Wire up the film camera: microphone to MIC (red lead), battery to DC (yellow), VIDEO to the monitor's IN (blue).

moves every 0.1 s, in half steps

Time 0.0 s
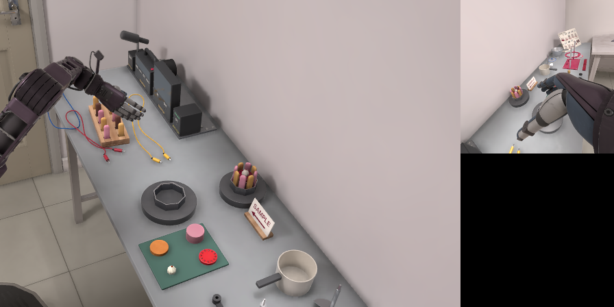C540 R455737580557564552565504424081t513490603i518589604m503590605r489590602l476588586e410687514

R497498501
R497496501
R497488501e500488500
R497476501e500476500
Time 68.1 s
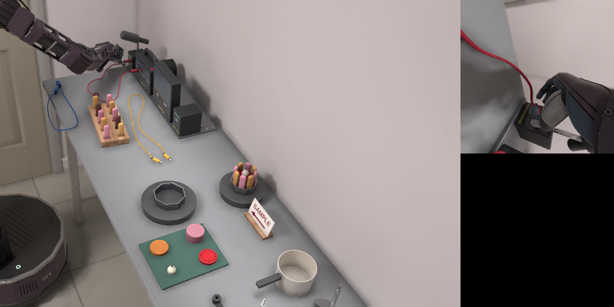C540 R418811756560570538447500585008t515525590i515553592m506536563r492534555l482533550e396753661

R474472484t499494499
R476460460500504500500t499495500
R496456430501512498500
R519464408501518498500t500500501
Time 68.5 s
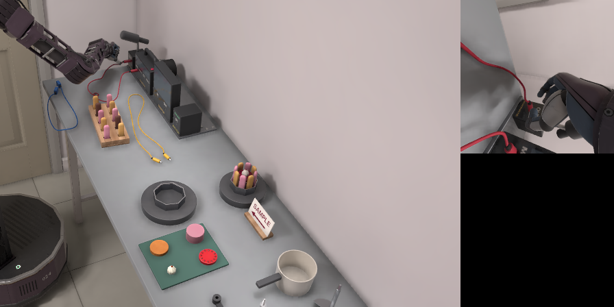C540 R416804747563570535452500587016t514519590i514558592m506536563r492534555l482533550e397756650

R534472400501522498500
R539478401500522500500
R540480401498522499500
R539482401499522497500
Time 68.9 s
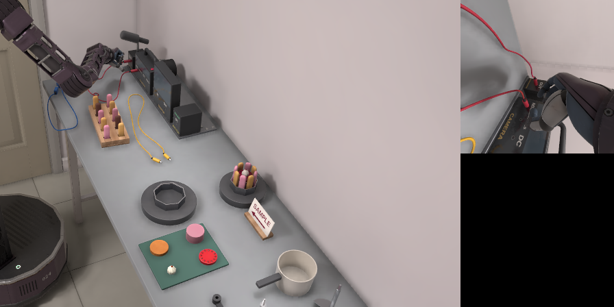C540 R424799726567570525465500594015t514520591i514558592m506536563r492534555l482533550e400757631

R539486401499522497500
R539490399501522498500
R541492400501522498500
R541496400500524500500
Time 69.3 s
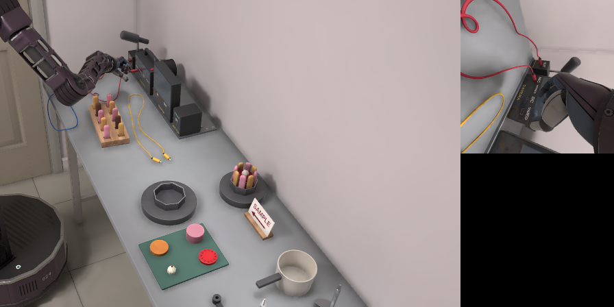C540 R433797706571569515480500598015t514520591i514558592m506536563r492534555l482533550e400754614

R541498400498524499500
R540500401499522497500
R541500400499522497500
R541500400499522497500
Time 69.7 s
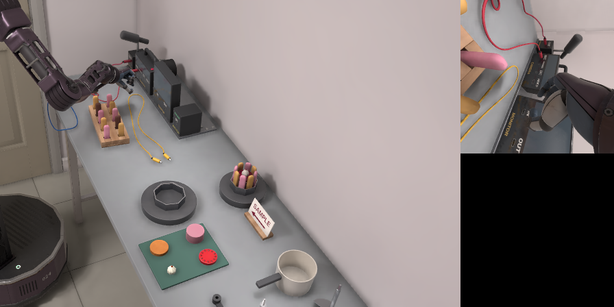C540 R441797685573569504495500600015t514520591i514558592m506536563r492534555l482533550e398748600

R541500400498522499500
R541502400498522499500
R543500401501524498500
R541502400499524497500
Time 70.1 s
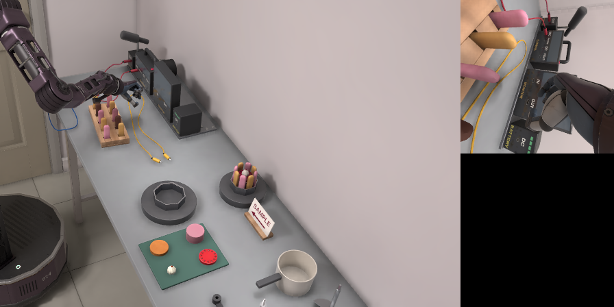C540 R450797664573568493510499599015t514520591i514558592m506536563r492534555l482533550e394742588

R541502400499522497500
R541506400498522499500
R543508401498522499500
R542510402498524499500
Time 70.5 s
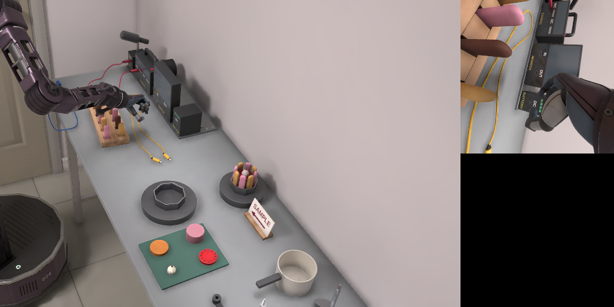C540 R459799644571568482525500597015t514520591i514558592m506536563r492534555l482533550e389739580

R542512402499524497500
R540514401501524498500
R540516401501522498500
R538514409498520499500
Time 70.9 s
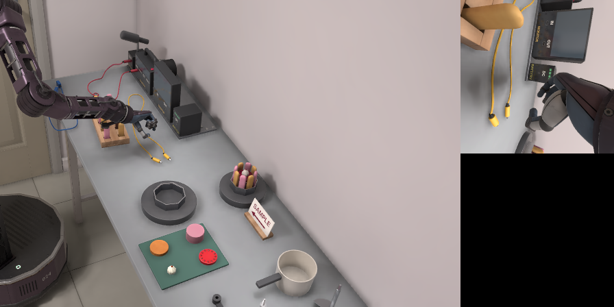C540 R467802623568567471540499592015t514520591i514558592m506536563r492534555l482533550e385739577

R533512425498518499500
R522508449498512499500
R510504476
hold
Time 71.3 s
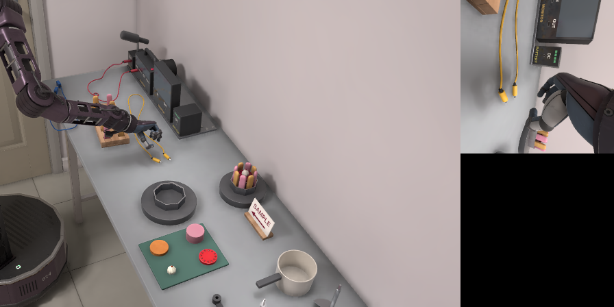C540 R471803614566567466546500589015t514520591i514558592m506536563r492534555l482533550e384739577

R499500502
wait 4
R498498504
R500498504
R500498504
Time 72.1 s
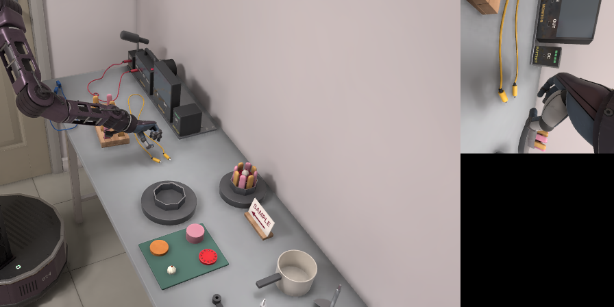C540 R471803614566567466546500589015t514520591i514558592m506536563r492534555l482533550e384739577

hold
hold
R499520502t500502499i500498499
R500542500t500504499i501496499m500500498r500500499l500500499
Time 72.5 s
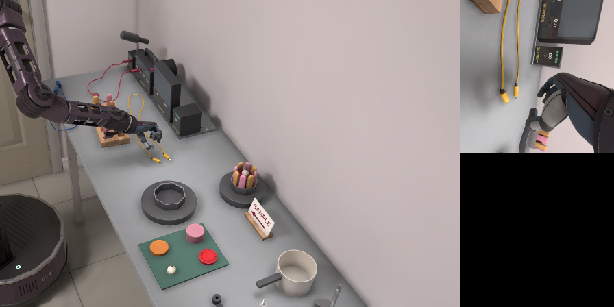C540 R471806614566567466546500589014t514520590i514558591m506536562r492534555l482533550e384740577

R502562501t500501500i500499500m499500500r500499500l501500500
R501568503t500503499i500497499m500500499r500500499l500500499
R498562504t500499500i500499500m500500501r500500501l500500501
R498548504t500502499i500497499m500500499r500500499l500500499
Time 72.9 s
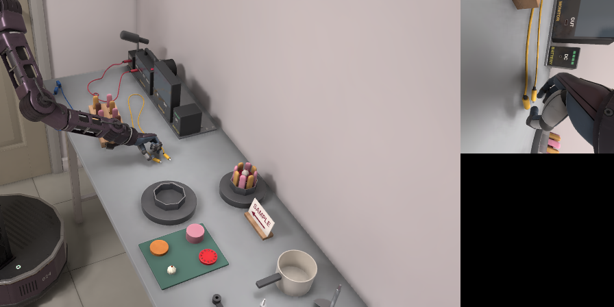C540 R472818614566567466546500589010t514523590i515555591m505536562r492534555l482533550e382750585

R499532502t500500501i500500501m500500501r500500501l500500501
R499520502t500503500i500497500m500500499r500500499l500500499
R500510504t500504501i500496501m500500501r500500501l500500501
hold
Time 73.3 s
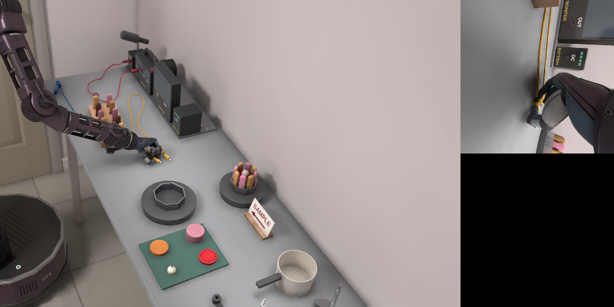C540 R472822614566567466546500589006t514525590i515552591m505536562r492534555l482533550e382754589

R500500504t500503501i500496501
Rt500503500i500495500
Ri501495500
R500500500t500499499i500499499
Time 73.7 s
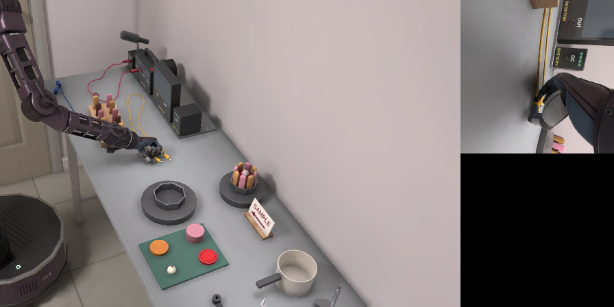C540 R472822615566567466546500589003t514527591i515549592m505536562r492534555l482533550e382754589

R500500500500500500500t501501498i501497498m500501499r500500499l500500499
Rt501504497i501495496m500500497r500500497l501500498
Rt501504498i501496498
Rt500502500i500497500m500500497l501500498
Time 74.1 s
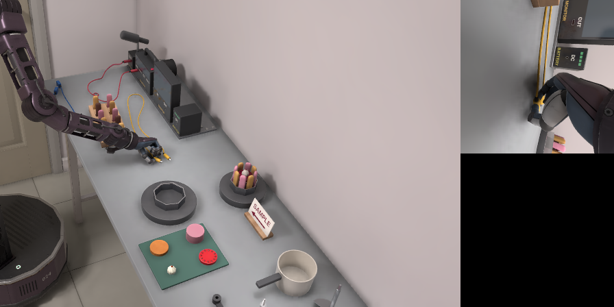C540 R472822615566567466546500589003t514527590i516548591m505536560r492534553l483533548e382754589

R496494503t500503499i500497499m500500497r500500498l500500498
R495474509500498500500t501504499i501496499r500500498l500500498
R492450519498496499500t501506498i501495498m500500497r500500498l500500498
R480440546496488500500r500500498l500500498
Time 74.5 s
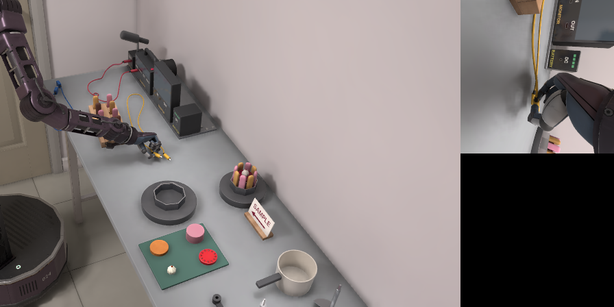C540 R471816617567567467544500590003t515527590i516548592m505536556r492534551l482533546e382751586

R466444573493480501500m500500497r500500498
R460450590491474500500r500500498l500501498
R458454593489474499500m500501498r500501498
R455462594489474499500t501507497i501494497
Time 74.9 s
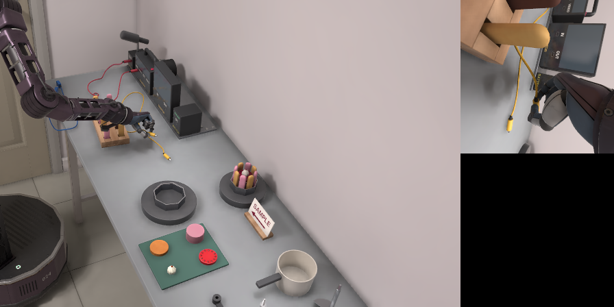C540 R464806634572565474529506596003t515527590i516548592m505537554r492534548l482534544e386743581

R453470595491474500500t501506498i501495498m500501499l500501499
R449480597491472500500r499501499
R447486597491474500500
R445492597491474500500
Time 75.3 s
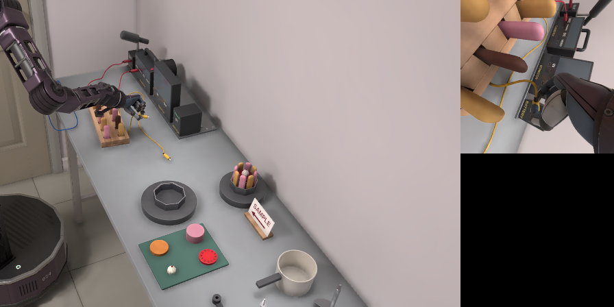C540 R453802653576563484511513599003t515527591i516548592m505538553r491535547l482535543e391741584

R445496596491474500500
R445500596490474502500r500501499
R445500596490474502500t501507497i501494497
R449502597491474500500t501508496i501493496
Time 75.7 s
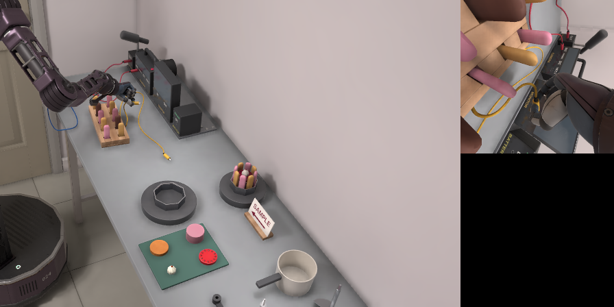C540 R443802673578562493493520598003t515527591i516548592m505538553r491536547l482535543e397744592

R455504598491472500500t501509496i501492496
R462508602491472500500t501508496i501493496
R473512603490472502500t501509496i501492496
R485516607490474502500t501510495i501491495
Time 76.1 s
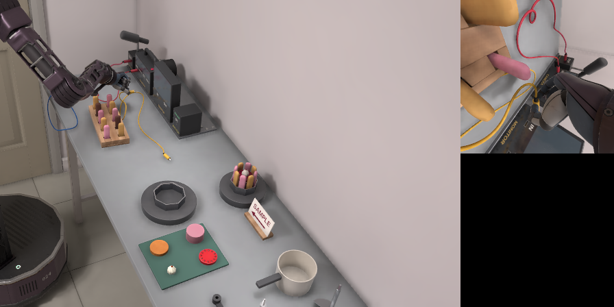C540 R436804693579562503475526593003t514527591i516548592m505538553r491536547l482535543e400749606

R496520606491474500500t501511494i501490494
R502524607491474500500i502489494
R507524603491474500500
R510520589493478501500
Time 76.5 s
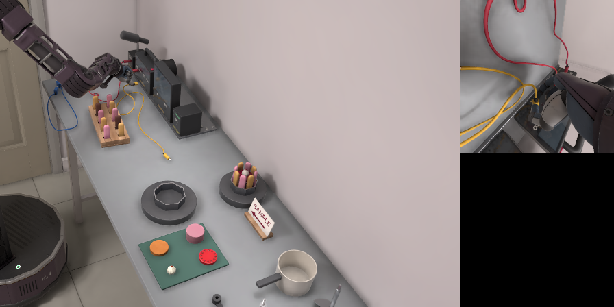C540 R437809714577562513460532586002t514528590i518547592m505538553r491536547l482535543e404753625

R508516572495482502500
R504508540497488501500
R499502515
Rt504509496i499491494
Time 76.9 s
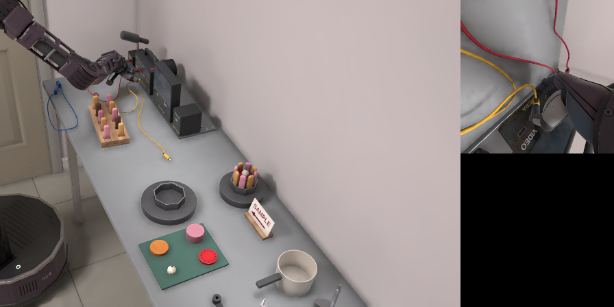C540 R438811722576563517454534582002t513528590i519547592m505538553r491536547l482535543e405752635

Rt504505498i498494496l500501499
Rt504504499i497495497
Ri496495497
Rt502505498
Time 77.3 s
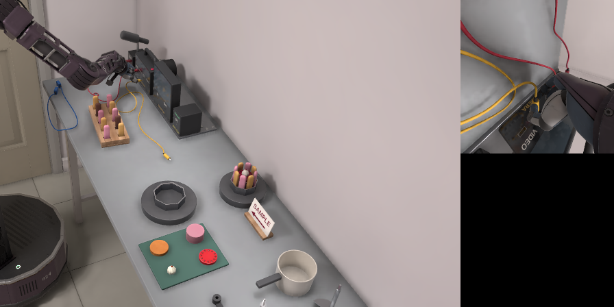C540 R438811722576563517454534582003t516527591i516547592m505538553r491536547l481536542e405752635

Ri500496497
hold
hold
hold
hold
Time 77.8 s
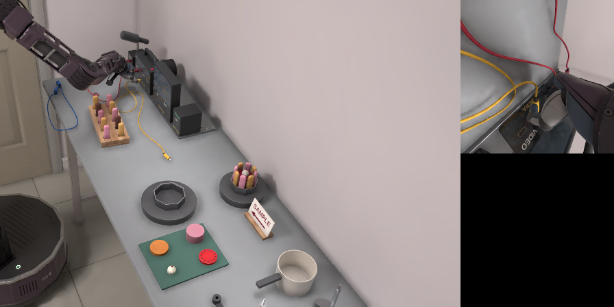C540 R438811722576563517454534582003t516527591i515548591m505538553r491536546l481536542e405752635

R496498498
hold
hold
hold
R502500501495494504500
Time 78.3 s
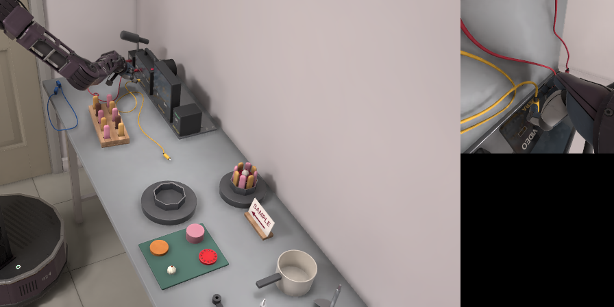C540 R438811722576563517454534582003t516527591i515548591m505538553r491536546l481536542e405752635

R505500503491488509500
R509498505494490508500t500506497i501495498
R508498506i501496499
R506498505
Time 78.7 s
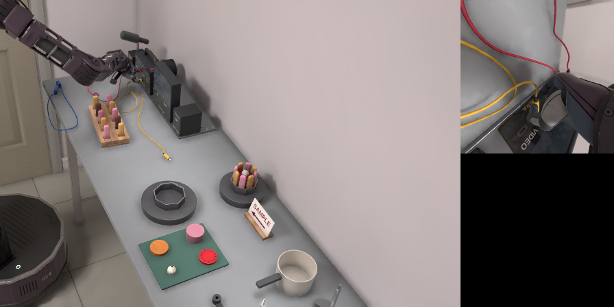C540 R440811722572567519448534578003t516527591i516548591m505538553r491536546l481536542e408748637

R504498505
R503498504
R504498505
Rt500506497i500494497
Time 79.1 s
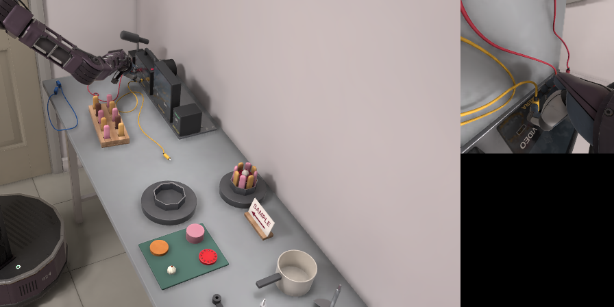C540 R440811723572567519448534578003t516527590i516548592m505538553r491536546l481536542e408748638

Rt500508497i501493497
Rt500509496i501492496
Rt500510495i502491495
Rt500511495i502490495
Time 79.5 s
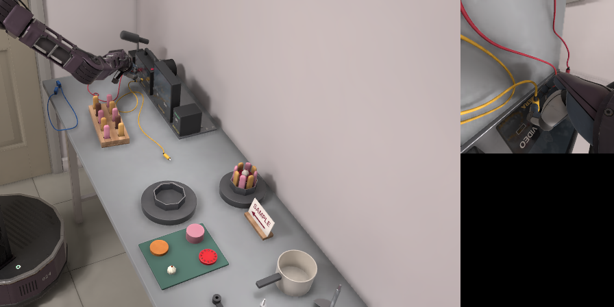C540 R441811723572567519448534578003t516527590i516548592m505538553r491536546l481536542e408748639

Ri502490494
R502500501i500490494
R502500501
R503500504
